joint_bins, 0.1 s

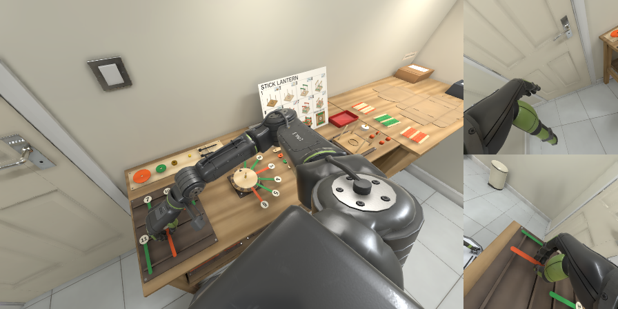R joints 68 40 -99 117 60 -38 6, 347 -14 39, 1 5 -100, 22 97 6, 4, tips 15 36 124, 23 55 125, 5 56 124, -10 42 56, -22 42 51. L joints -24 73 69 114 86 -100 8, 325 494 344, 0 0 -100, -100 0 0, 96, tips 15 12 123, 21 -106 124, 4 -106 125, -13 -107 122, -28 -104 102. Torso joints 445. Base. Head -41 48. Camera 81 -50 607, 50 -44 -74, -66 -75 0

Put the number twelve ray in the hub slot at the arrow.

132 136 126 128 141 132 114 0 128 129 127 128 127 127 128 128 128 128 128 128 128 128 128 128 128 128 128 128 128 128 255 128 128 128 128 128 128 128 128 128 128 128 128 128 128 128 128 128 128 128 128 128
